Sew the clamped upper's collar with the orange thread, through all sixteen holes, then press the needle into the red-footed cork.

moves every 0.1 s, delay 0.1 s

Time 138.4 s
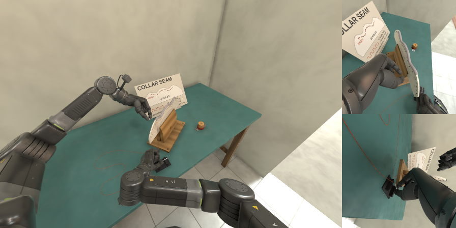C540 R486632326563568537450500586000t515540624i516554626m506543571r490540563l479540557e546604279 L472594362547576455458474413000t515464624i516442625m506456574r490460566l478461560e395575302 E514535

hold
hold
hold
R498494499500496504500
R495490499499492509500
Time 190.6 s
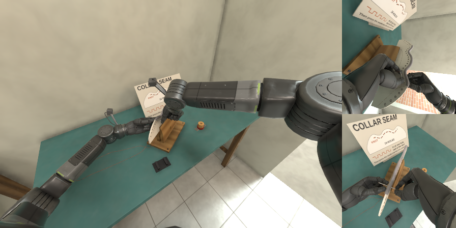C540 R491595356455589497543524587000t515540624i516554625m506543571r490540563l479539557e569531294 L478598361593465487469450419004t514467625i516442626m506456574r490459566l478461559e396608274 E514535

R510503492507498485500e494501501 L491505500e500501498
R508503493506498487500e495505502 L494504499t501498499
R506502495505499491500e497506502 L496502498
R503501496503499495500t500501500i500499500e497505502 L498501498
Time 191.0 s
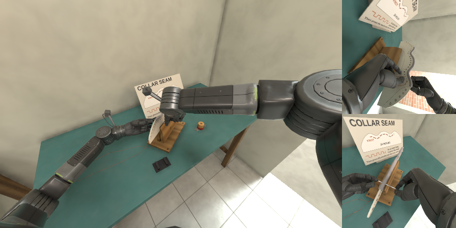C540 R496597354472596505544508589000t515540624i516554625m506543571r490540563l479539557e568530294 L475600361593465487469450419001t515465625i516442626m506456574r490459566l478461559e396609274 E514535

Rt501500500i500500501
R501499499500500499500t500499500i500501500
Rt500498500i500501499
Rt500497500i500503499
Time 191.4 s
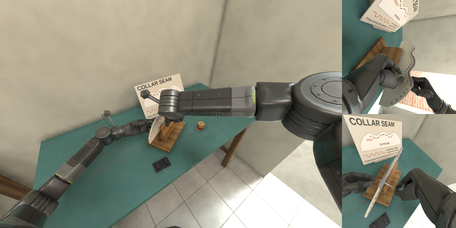C540 R496597353476597507544505590000t515539624i516554626m506543571r490540563l479539557e567531295 L474601361593465487469450419001t515465624i516442626m506456574r490459566l478461559e396609273 E514535

hold
L501499499
Rt500499500m500500502r500500502l500500502
Rt500499500
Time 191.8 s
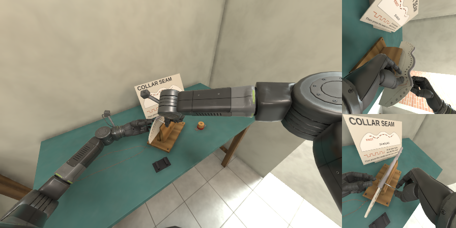C540 R496597353476597506544505590000t515537624i516557625m506543571r490540563l479539557e567531295 L474601361593465487470450419001t515465624i516442626m506456574r490459566l478461559e396609273 E514535

Rm500500502
R496498501500500499500m500500502r500500501l500500501
R489496505498499496500e482511505
R484496507497499494500e475514506
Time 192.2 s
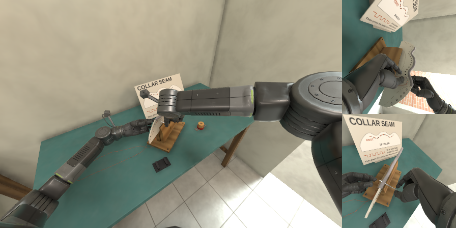C540 R495597354477597506544505590000t515536624i516558626m506543574r491540565l479539559e566531295 L474601361593465487470450419001t515465624i516442626m506456574r490459566l478461559e396609273 E514535

R484497506497499494500e474513505
R488497504498499495500e479509503
R492496503e485507502
R496498501499500498500e491508501
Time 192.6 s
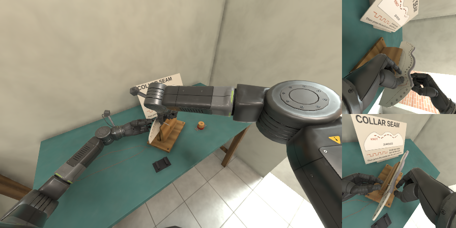C540 R490596356484599502543505590000t515536624i516558626m506543574r491540565l479539559e558536296 L474600361593465487469450419001t515465624i516442626m506456574r490459566l478461559e396608273 E514535

Re495503500
hold
hold
hold
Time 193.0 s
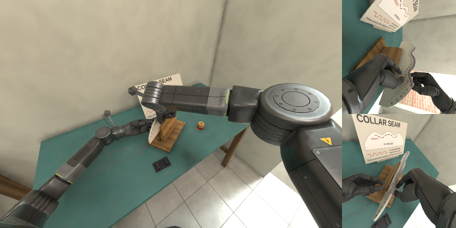C540 R489596357486599501543505590000t515536624i516558626m506543574r491540565l479539559e556537297 L474601361593465487469450419001t515465624i516442626m506456574r490459566l478461559e396609273 E514535

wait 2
Rt500505500i500495500
hold
Rt500505500i500494500
Rt500502500
R502499498t501502499i501496499m500500499r500500499l500500499
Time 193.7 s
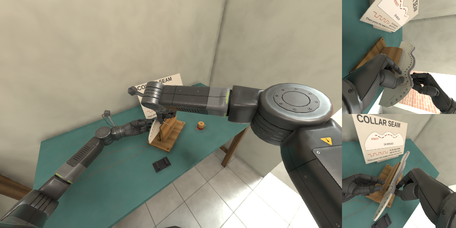C540 R489596357486599501543505590000t515539625i516554626m506543574r491540565l479539559e556537297 L474600361593465487469450419001t515465624i516442626m506456574r490459566l478461559e396609273 E514535

R503499497m500500498e503507501
R506500496t500505499i501495499m500500497r499501498l500500498e507508501 L498497502501500502500
R509501495e510509501 L495496508502501504500
R511501495m500500498r500501498e511509501 L495493512504503509500
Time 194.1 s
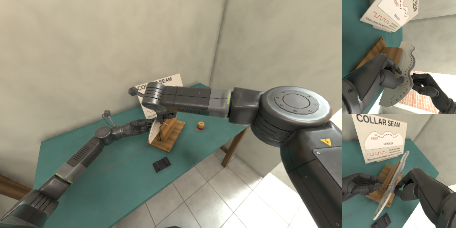C540 R490596356485599501543505590000t516539625i517553626m506543572r490540564l479539558e557539297 L474601361593466486470450419001t515465624i516442626m506456574r490459566l478461559e396608273 E514535

R512502493e512509501 L500490513505505513500
R517501492e518510500 L504489511507506517500
R524499489e526507498 L505490507507507518500
R534496490499500498500 L503492504508507518500
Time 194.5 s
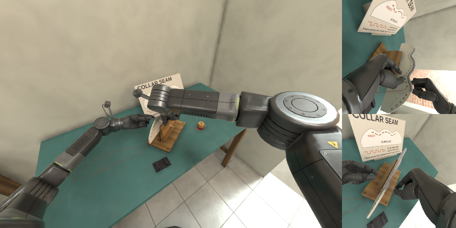C540 R494597354486599501543505590000t515540625i517553626m506543570r490541562l478539557e563542297 L473598366596482479473451417001t515465624i516442626m506456574r490459566l478461559e394601281 E514535

R545492494496499495500 L502494502508507518500
R554488498494498492500 L501495501508508518500
R559488499493498491500 L500496500508509518500
R559488498494498492500e532487488 L500496499508509517500
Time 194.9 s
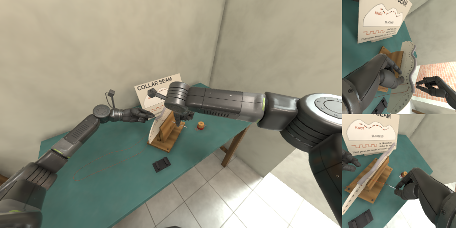C540 R511595352491600497543506590000t515540625i517553626m506543570r490541562l478539557e576541295 L474597367595509469476454415001t515465624i516442626m506456574r490459566l478461559e393593289 E514535

R559488497494499492500 L500496499509509516500
R559487496494499492500 L501496499510509516500
R559488495494498492500 L501496499510510515500
R559488495495498492500e530492482 L502495500510510515500
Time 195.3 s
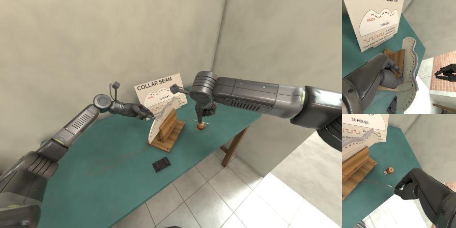C540 R535590351503599488542509590000t515540625i517553626m506543570r490541562l478539557e590537289 L473597367585534460475459412001t515465624i516442626m506456574r490459566l478461559e394587294 E514535

R560488494495498492500e528490481 L503495500511511514500
R559488494496499493500e528491479 L503495500511511514500
R559489493495499493500 L503495500511511513500
R559488492496498493500t501504499 L503495500511512513500
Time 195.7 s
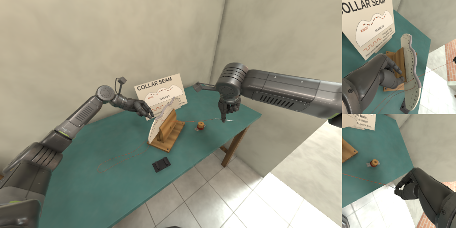C540 R559586349513597482541511591000t515540625i517553626m506543570r490541562l478539557e602534281 L473597368570555455470466411001t515465624i516442626m506456574r490459566l478461559e396583300 E514535

R559488491496498492500 L503496499510512512500
R559489491496498492500e523496477 L502497499509510511500
R559489490496498492500e520494477 L501498498507508509500
R558488489496498493500 L501498498505506505500
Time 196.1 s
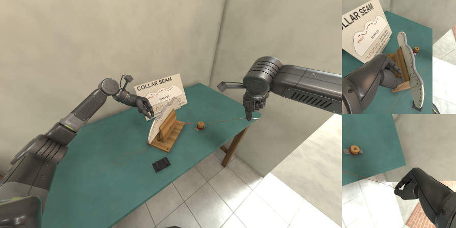C540 R582582346524594477539513591000t515540625i517553626m506543570r490541562l478539557e612533273 L473597368552572454461472412001t515465624i516442626m506456574r490459566l478461559e399580304 E514535

R558489488496498493500 L501499498502503502500
R558488488497498492500
R559489487497498492500
R557489486497498492500e515498476
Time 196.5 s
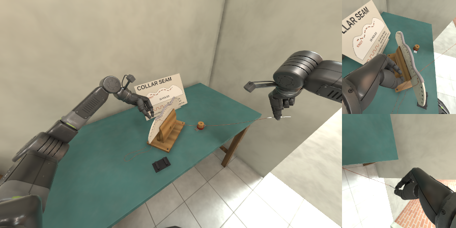C540 R606577341534590473538514591000t515540625i517553626m506543570r490541562l478539557e620532263 L473596368546576455458474413001t515465624i516442626m506456574r490459566l478460559e400579305 E514535

R557489485497498492500e514497475
R556489484497498492500
R556489483497498492500
R556489482497498491500
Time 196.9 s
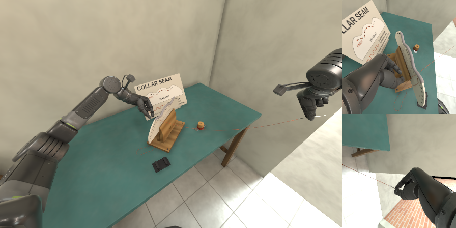C540 R629573336544585470537514592000t515540625i517553626m506543570r490541562l478539557e625531253 L473596368547576455458474413001t515465624i516442626m506456574r490459566l478460559e400579305 E514535

R556489481498498491500
R556488480498498491500e510503477
R555488479498498491500e508500479
R554488478497498491500
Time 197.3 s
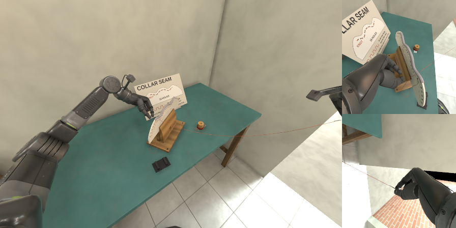C540 R652569329554578468536513592000t515540625i517553626m506543570r490541562l478539557e630533244 L473596368547576455458474413001t515465624i516442626m506456574r490459566l478461559e400579305 E514535

R554489477497498490500
R553488476498498490500
R553488475498498489500
R552488474498498489500e505503479
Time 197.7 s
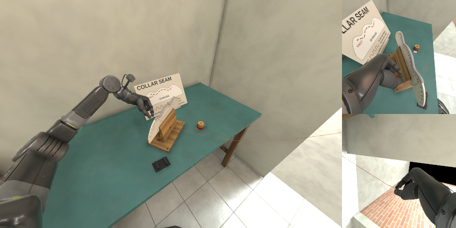C540 R674564320564569467535512593000t515540625i517553626m506543570r490541562l478539557e633535236 L473596368547576455458474413001t515465624i516442626m506456574r490459566l478461559e400579305 E514535

R552488472497499489500e504503481
R551487471497499488500
R550488470497498488500
R548486469498498487500
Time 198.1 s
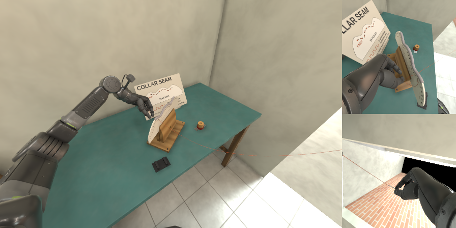C540 R696559309574557466535510593000t515540625i517553626m506543570r490541562l478539557e635537228 L473596368547576455458474413001t515465624i516442626m506456574r490459566l478460559e400579306 E514535

R547486466497499487500
R546487465497499487500
R545487464497498487500
R543486462497498486500
